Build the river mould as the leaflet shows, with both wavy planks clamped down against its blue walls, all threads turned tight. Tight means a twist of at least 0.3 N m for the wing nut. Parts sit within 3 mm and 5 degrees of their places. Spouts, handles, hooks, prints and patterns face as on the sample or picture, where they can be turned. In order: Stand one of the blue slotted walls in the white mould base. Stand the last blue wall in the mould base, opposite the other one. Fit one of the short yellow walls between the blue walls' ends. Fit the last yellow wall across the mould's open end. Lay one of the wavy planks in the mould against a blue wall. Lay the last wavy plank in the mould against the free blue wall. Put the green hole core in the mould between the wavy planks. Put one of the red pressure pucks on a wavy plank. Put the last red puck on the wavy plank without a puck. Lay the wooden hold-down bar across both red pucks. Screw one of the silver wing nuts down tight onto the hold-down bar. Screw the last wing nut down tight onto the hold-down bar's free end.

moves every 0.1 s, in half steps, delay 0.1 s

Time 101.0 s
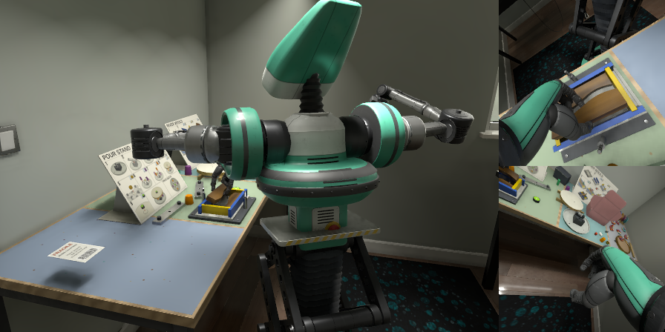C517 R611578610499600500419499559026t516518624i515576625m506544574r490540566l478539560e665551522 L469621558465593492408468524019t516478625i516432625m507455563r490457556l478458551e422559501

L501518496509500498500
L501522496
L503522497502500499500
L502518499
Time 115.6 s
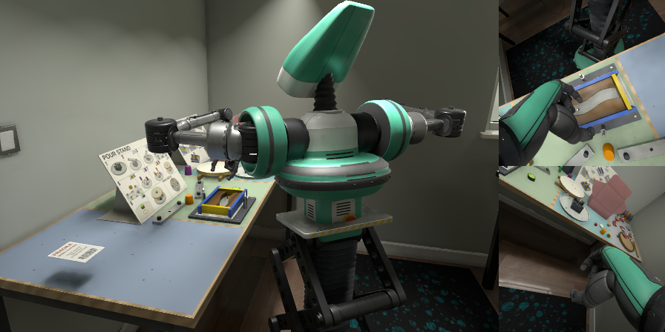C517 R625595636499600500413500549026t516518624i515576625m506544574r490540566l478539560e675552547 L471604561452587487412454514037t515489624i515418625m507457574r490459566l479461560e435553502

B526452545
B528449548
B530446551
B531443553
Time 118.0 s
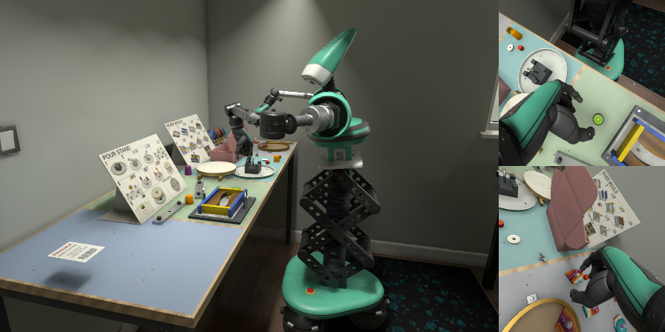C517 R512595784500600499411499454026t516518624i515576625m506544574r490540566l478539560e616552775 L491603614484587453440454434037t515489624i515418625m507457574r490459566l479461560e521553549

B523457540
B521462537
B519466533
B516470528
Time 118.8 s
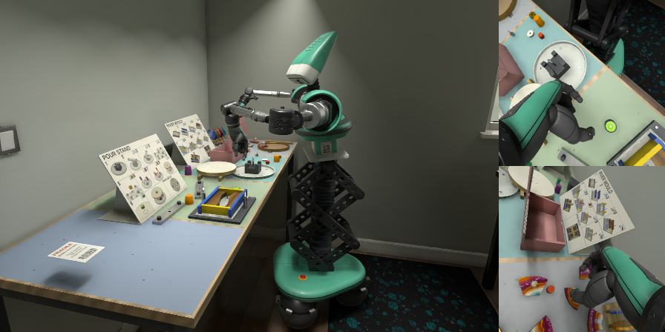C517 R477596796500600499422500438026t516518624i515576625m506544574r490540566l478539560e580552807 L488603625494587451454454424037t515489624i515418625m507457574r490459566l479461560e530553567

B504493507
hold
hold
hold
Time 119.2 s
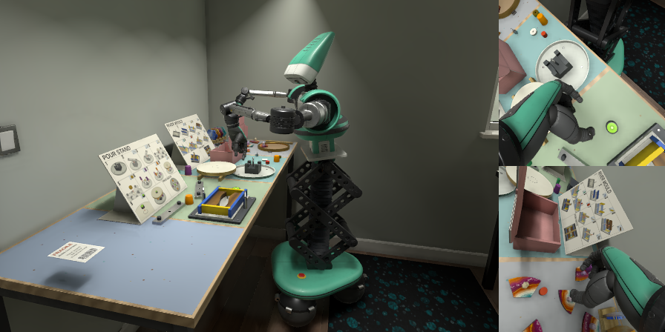C517 R472596797500600499423500436026t516518624i515576625m506544574r490540566l478539560e575552810 L487604626495587451456454423037t515489624i515418625m507457574r490459566l479461560e531553569

hold
hold
R502502500 L484500504502490500500
L466500506506476499500
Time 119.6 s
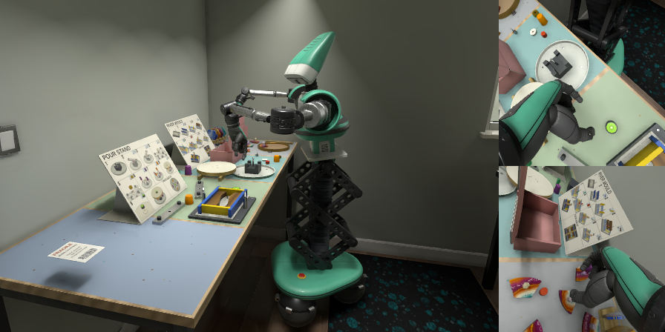C517 R473595796500600499423499436026t516518624i515576625m506544574r490540566l478539560e576552810 L488603626495587451456454423037t515489624i515418625m507457574r490459566l479461560e531553569

L442502510512458501500
L422502514516446504500
L407500516517438504500
L403500517519434507500e465504535
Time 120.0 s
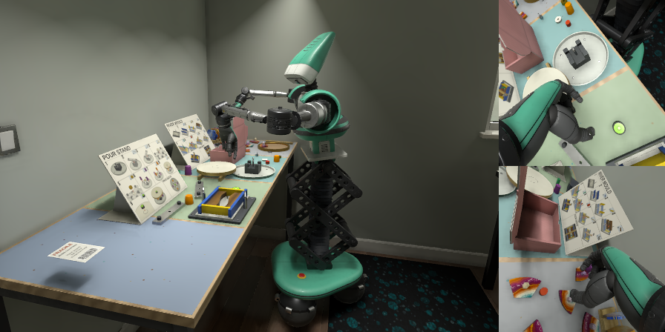C517 R473595796500600499423500436026t516518624i515576625m506544574r490540566l478539560e576552810 L476604628507590457478459411037t515489624i515418625m507457574r490459566l479461560e528554572

L403500519518432511500
L405500518516432512500
L405502518515432514500
L405500518513432515500
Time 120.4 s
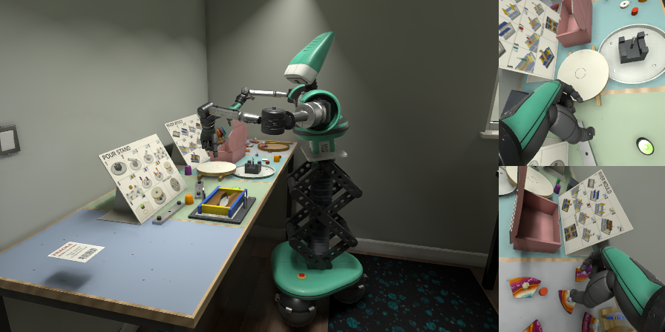C517 R473595796500600499423500436026t516518624i515576625m506544574r490540566l478539560e576552810 L456604633519595475525470408037t515489624i515418625m507457574r490459566l479461560e523555577

L407500518512432517500e471500536
L407502518510432519500e472496538
L407502518507432520500
L408502521505432522500
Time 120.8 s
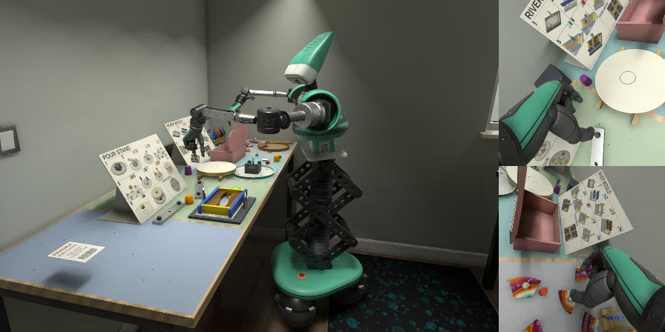C517 R473595796500600499423500436026t516518624i515576625m506544574r490540566l478539560e576552810 L436605637517598492568482429037t515489624i515418625m507457574r490459566l479461560e519555582

L410506521503430521500
L412514522501432521500
L421532522498438518500
L436548519496448516500
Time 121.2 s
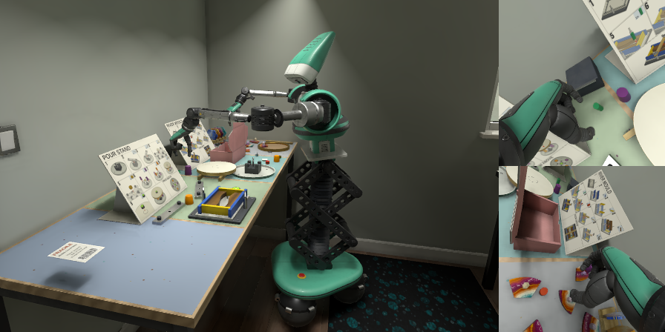C517 R473595796500600499423500436026t516518624i515576625m506544574r490540566l478539560e576551810 L416606642506600500595494469037t515489624i515418625m507457574r490459566l479461560e512554592

L464556512497468512500
L489552503
L502532499
L506512499
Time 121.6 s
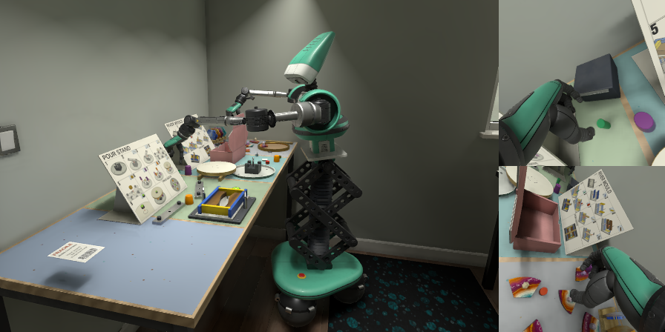C517 R473596796500600499423500436026t516518624i515576625m506544574r490540566l478539560e576551810 L406617644499600499600501493037t515489624i515418625m507457574r490459566l479461560e508558602

Le491500520
hold
hold
L516506504t500497500i500503500
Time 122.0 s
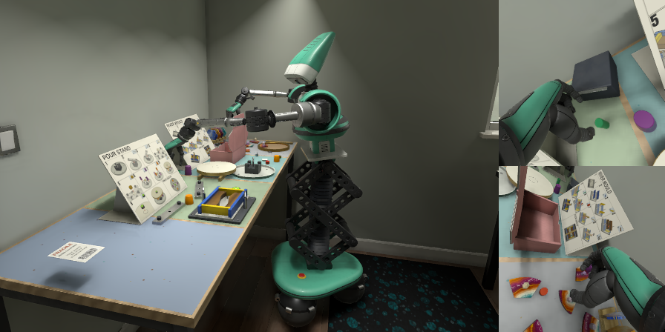C517 R473595796500600499423500436026t516518624i515576625m506544574r490540566l478539560e576552810 L406618644499600499600501493037t515489624i515418625m507457574r490459566l479461560e508558603

L525516508t500495500i500505500
L528528511t500495500i500505500
L525536508t500496500i500505500
L516538504498500500500t500496500i500505500
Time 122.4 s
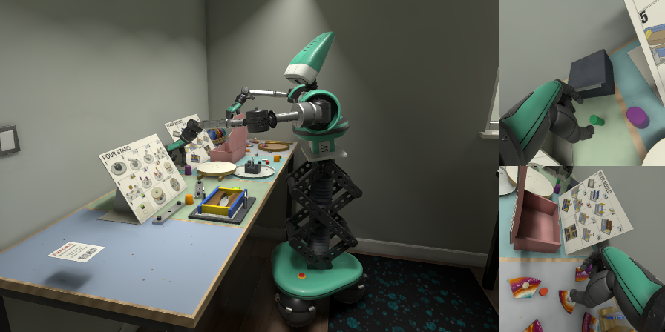C517 R473595796500600499423499436026t516518624i515576625m506544574r490540566l478539560e576552810 L409621646499600499600501493031t515485624i515422625m507457574r490459566l479461560e509558600

L508534502i500505500
L506520501t500496500i500505500
Lt500496500i500504500
Lt500496500i500505500
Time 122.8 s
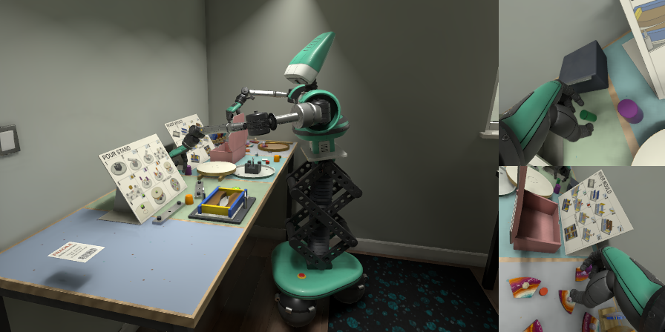C517 R473595796500600499423500436026t516518624i515576625m506544574r490540566l478539560e576552810 L411628647499600498600501493024t515481624i515428625m507457574r490459566l479461560e509561601

Lt500496500i500505500
L504500499t500496500i500505500
Lt500496500i500505500
Lt500496500i500505500
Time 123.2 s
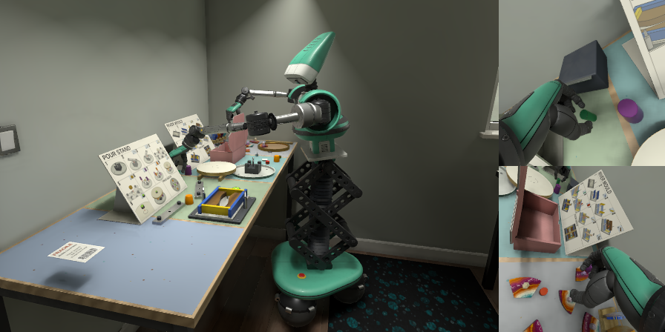C517 R473595796500600499423499436026t516518624i515576625m506544574r490540566l478539560e576552810 L411628646499600498600501493016t515476624i515434625m507457574r490459566l479461560e509561601

Lt500496500i501505500
Lt500495500i501505500
Lt500495500i501505500
Lt500499500i500501500
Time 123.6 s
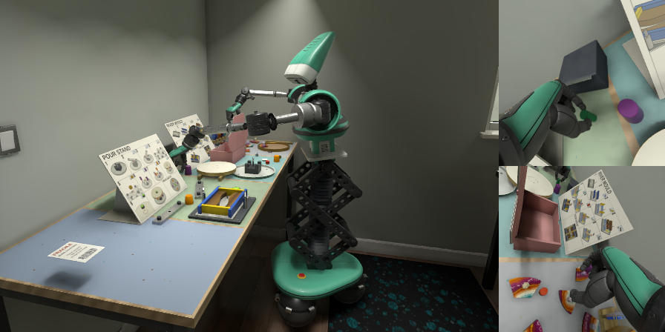C517 R473595796500600499423499436026t516518624i515576625m506544574r490540566l478539560e576552810 L411628646499600498600501493009t515472624i516439626m507457574r490459566l479461560e509561601

Lt500495498i500505498m499500499r500500499l500500499
Lt501491497i501509496m500500497r500500497l500500497
Lt501489497i502511496l501500497
Lm500500497r500500497
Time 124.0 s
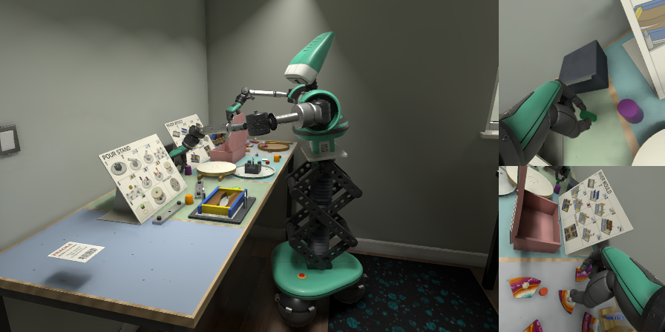C517 R473595796500600499423500436026t516518624i515576625m506544574r490540566l478539560e576552810 L411628646499600498600501493007t515471624i516441625m506456572r490460564l479461558e509561601

L507498498t501489497m500500497r500500497l501499497
Lm500500497
L505498497m500500497r500500497
Lm500500497r500500497l500500498
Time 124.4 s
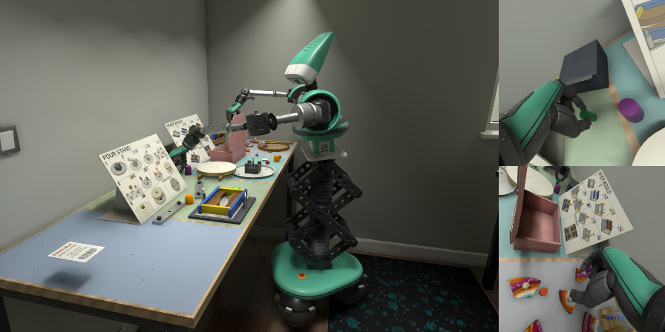C517 R473595796500600499423499436026t516518624i515576625m506544574r490540566l478539560e576552810 L411628646499600498600501493007t515470624i516441625m507456569r490460561l479460555e509561600

hold
L506490501m500500497r500499497l500500498
L506470499
L507440496
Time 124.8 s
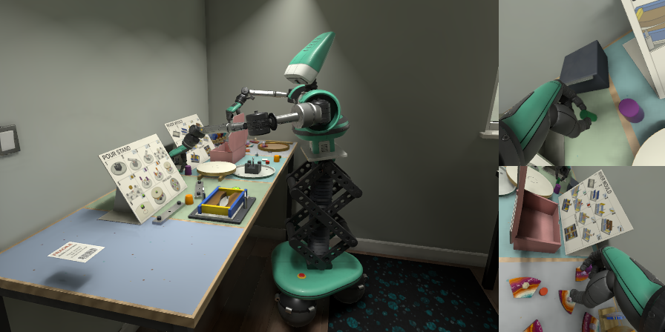C517 R473595796500600499423500436026t516518624i515576625m506544574r490540566l478539560e576552810 L411627646499600498600501493007t515470624i516441625m507456565r490459558l479460552e509561600

L512414493m500499498r499499499l500499499e499464496
L527404476e508456475
L549410452500498498500
L567434428500496498500r500499499l500499499
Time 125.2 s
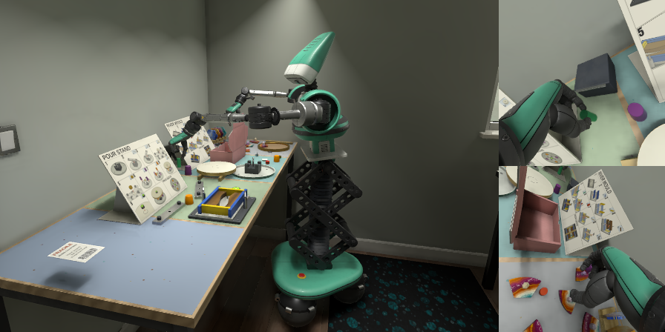C517 R473595796500600499423499436026t516518624i515576625m506544574r490540566l478539560e576552810 L414609643499600498600501493007t515470624i516441625m507455563r490458557l478459551e511554595

L579462412500496500500
L585486406500496500500
L588498402500496498500
L587502404500496498500e579500431
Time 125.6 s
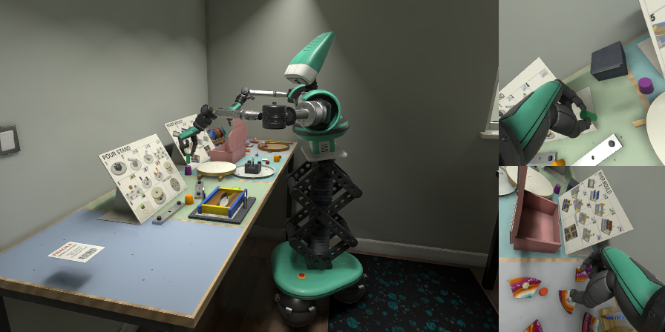C517 R473595796500600499423499436026t516518624i515576625m506544574r490540566l478539560e576552810 L429602625498600498600502496007t515470624i516441625m507455563r490458556l478458551e524550576

L589504405500496498500
L589502405500496498500
L590504403500496498500
L588504402500496498500
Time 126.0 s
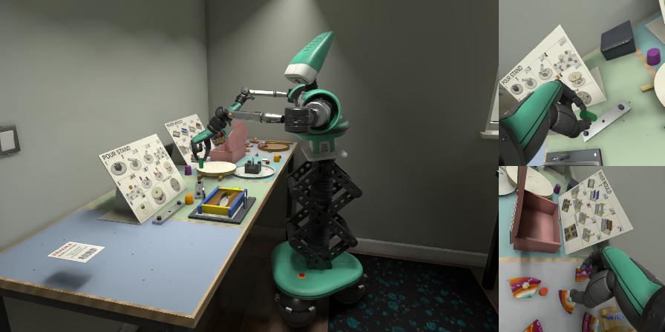C517 R473595796500600499423499436026t516518624i515576625m506544574r490540566l478539560e576551810 L447602606498600499600502499007t515470624i516441625m507455563r490458556l478458551e544551561

L588504402500494498500
L587508404
L587514406499496498500
L579532414499496498500
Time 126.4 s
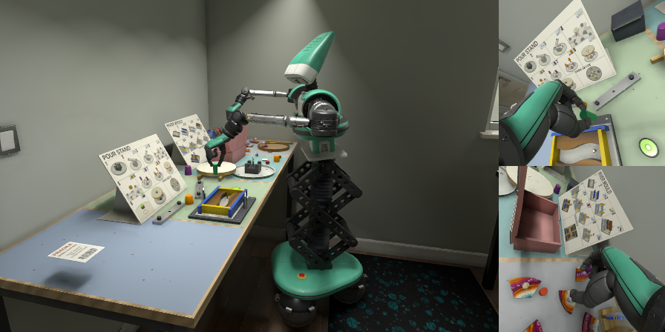C517 R473595796500600499423499436026t516518624i515576625m506544574r490540566l478539560e576551810 L464603586499600499600501502007t515470624i516441625m507455563r490458556l478458551e567553553

L563556429
L542568453500498500500e529508499
L520564478e499508498
L505544495e478504499
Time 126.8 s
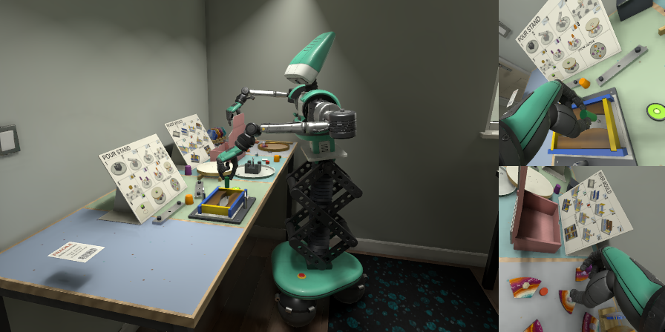C517 R473595796500600499423499436026t516518624i515576625m506544574r490540566l478539560e576552810 L475614573499600499600501505007t515470624i516441625m507455563r490458556l478458551e584554553

Le474500498
L504504501
hold
hold
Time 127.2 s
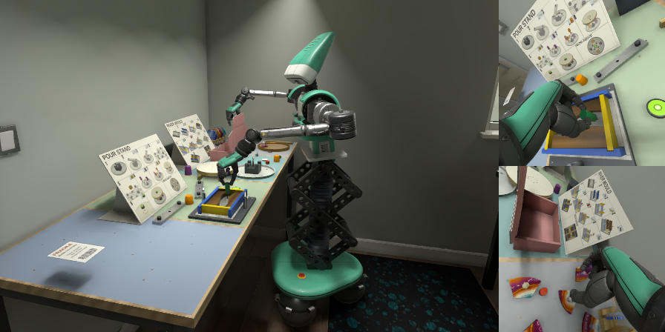C517 R473595796500600499423499436026t516518624i515576625m506544574r490540566l478539560e576552810 L475617573499600499600501505007t515470624i516441625m507455563r490458556l478458551e584555553

L500502498
L501508496
L501510496
L501510496
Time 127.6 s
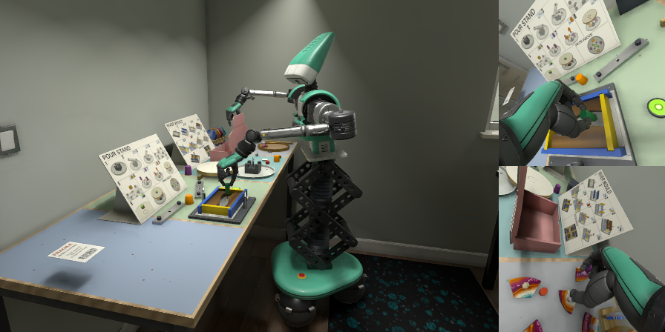C517 R473595796500600499423500436026t516518624i515576625m506544574r490540566l478539560e576552810 L475618572499600499600501505007t515470624i516441625m507455563r490458556l478458551e584555553

L500510498t502489497i501510497r500499500
L502512500
L502512500
L502512499
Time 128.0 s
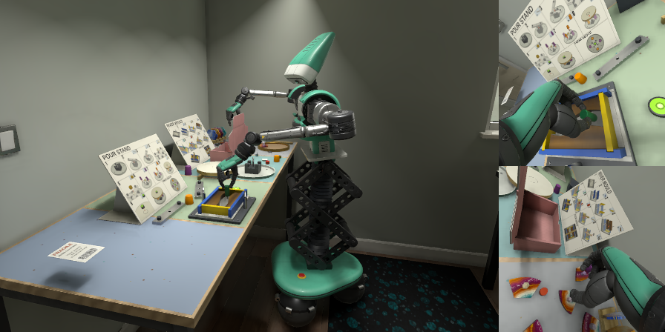C517 R473595796500600499423500436026t516518624i515576625m506544574r490540566l478539560e576552810 L475620572499600499600501505007t516470624i516440625m507455563r490457556l478458551e583555553

L502512499
L504512501
L504512501
L502508500
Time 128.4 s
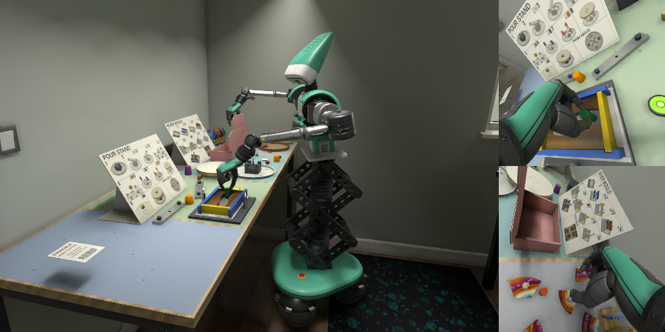C517 R473595796500600499423500436026t516518624i515576625m506544574r490540566l478539560e576552810 L475623572499600499600501505007t516470624i516440625m507455563r490457556l478458551e582555553

L502504499
hold
hold
Lt500491498
L502502499t500496499i500504499
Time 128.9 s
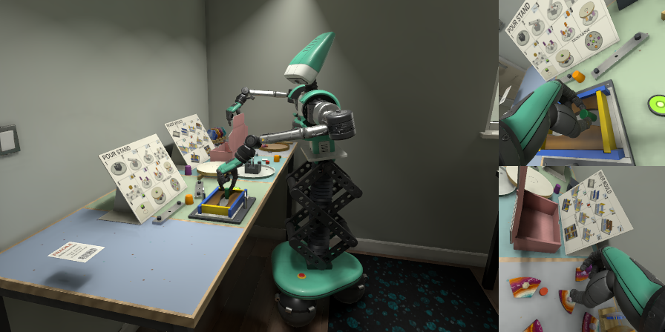C517 R473595796500600499423499436026t516518624i515576625m506544574r490540566l478539560e576552810 L475623572499600499600501505007t516470624i516440625m507455563r490457556l478458551e582555553

Lt500501500i500499500
hold
Lt500502500i500498500
L504498501t500502500i500498500
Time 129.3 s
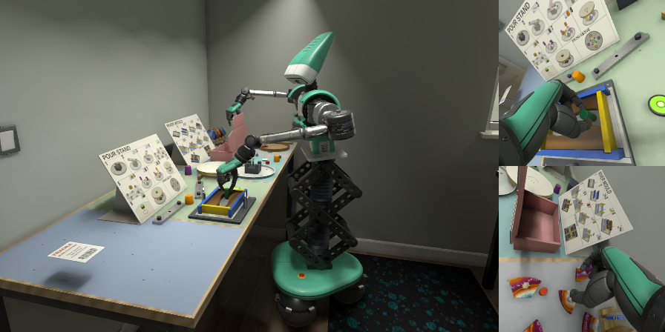C517 R473595796500600499423499436026t516518624i515576625m506544574r490540566l478539560e576552810 L475623572499600499600501505010t516471624i516439625m507455563r490457556l478458551e582555553

L504480501t500504500i499496500
L502458507t500509500i500489500m500501505r500502503l500501504
L497438536502506500500t499514500i499484500m500501504l500501503
L493434572502512500500t499517500i500482500m500501508r500502507l501502506
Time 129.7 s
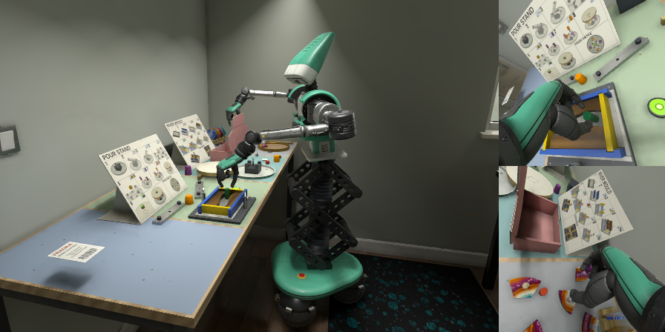C517 R473595796500600499423500436026t516518624i515576625m506544574r490540566l478539560e576552810 L475618573499600499600501505019t516478624i515431625m507456565r490458558l478459552e583554553

L486452606500518500500t500511500m500500506r500500504l500500503
L486476624500520500500t500505500m500500506r500501503l500500503
L486492632500522498500r500500502l500500502
L490498633502522499500i500499500r500500502
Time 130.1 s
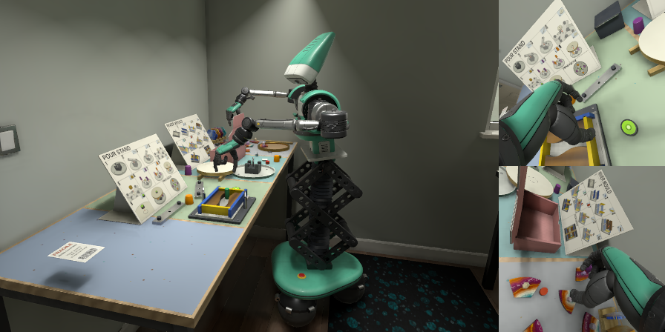C517 R473595796500600499423500436026t516518624i515576625m506544574r490540566l478539560e576552810 L472609596499600499600501492040t515491624i515416625m507457573r490459563l478460557e576554552

L498500635502522500500r500500502e402496515
L506500635500524500500r500500502l501500501e402492521
L512498635500524500500e403490526
L520502635502522499500e401494535
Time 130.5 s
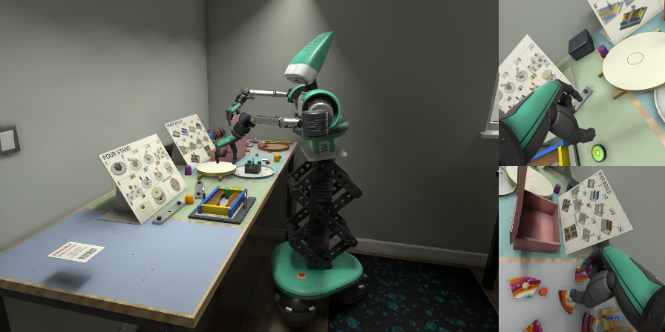C517 R473595796500600499423500436026t516518624i515576625m506544574r490540566l478539560e576551810 L472609623500600499597500475040t515491624i515416625m507457574r490459565l479460558e559553555

L527502632502522500500l500501501
L534500630502522500500
L545500628500522500500
L553500626500522498500e411496561
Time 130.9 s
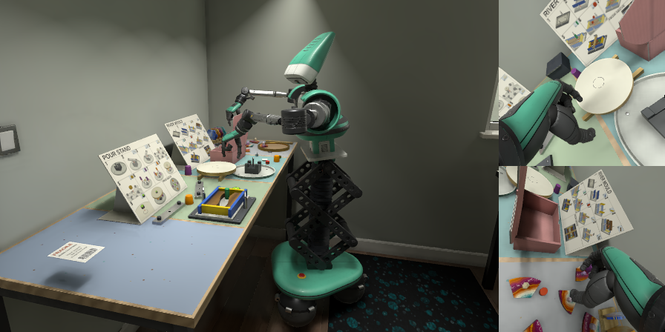C517 R473595796500600499423500436026t516518624i515576625m506544574r490540566l478539560e576552810 L478609651500600500592500460040t515491624i515416625m507457574r490459566l479461559e541552562

L561502622502522499500e418496566
L565500619502522500500e423498572
L573500615500522500500e425502578
L580500610500522500500e431504586
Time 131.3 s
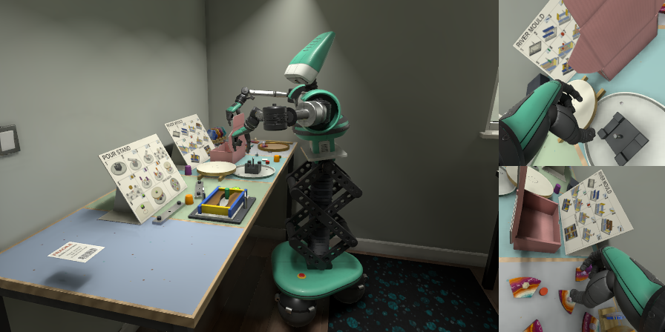C517 R473595796500600499423500436026t516518624i515576625m506544574r490540566l478539560e576552810 L490609676500600500584500446040t515491624i515416625m507457574r490459566l479461560e525551575

L587502606500524498500e439506588
L590502602502524499500e447506592
L595508600502522499500e453510600
L594514595500522500500e460514603
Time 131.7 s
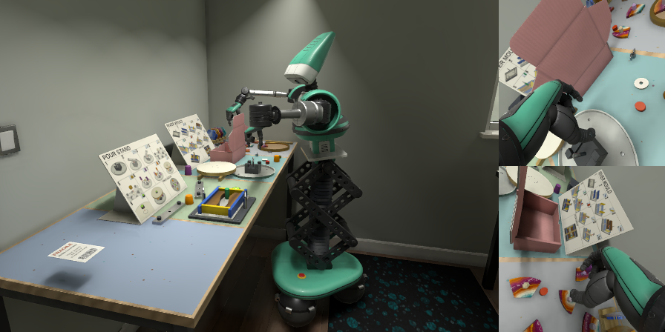C517 R473596796500600499423500436026t516518624i515576625m506544574r490540566l478539560e576552810 L508609697501600500574499433040t515491624i515416625m507457574r490459566l479461560e512552594

L583538582500520500500e473528594
L569564564500516498500e484542574
L541570535e494544540
L516560512502504500500e500536508
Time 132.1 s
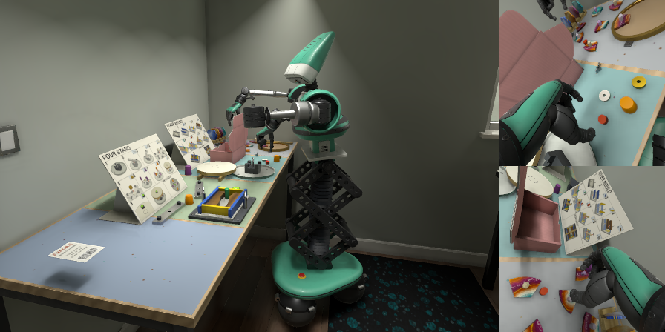C517 R473596796500600499423500436026t516518624i515576625m506544574r490540566l478539560e576551810 L524618713502600500565498424040t515491624i515416625m507457574r490459566l479461560e505556615

L502536499
hold
hold
hold
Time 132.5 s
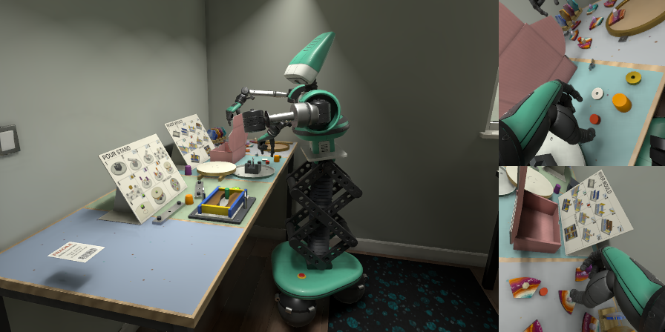C517 R473595796500600499423500436026t516518624i515576625m506544574r490540566l478539560e576552810 L524624713502600501565499424040t515491624i515416625m507457574r490459566l479461560e505561617

hold
hold
L502502500
L500502500
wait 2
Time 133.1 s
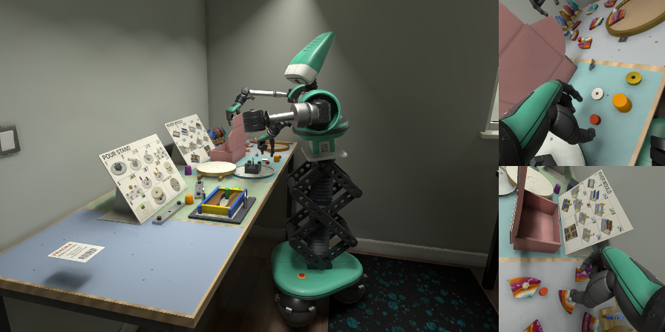C517 R473595796500600499423499436026t516518624i515576625m506544574r490540566l478539560e576552810 L524624713502600501565499424040t515491624i515416625m507457574r490459566l479461560e505561617

hold
L507512498t500495500i500505500
L510522494
L510534494i500505500
L505540495t500496500i500505500
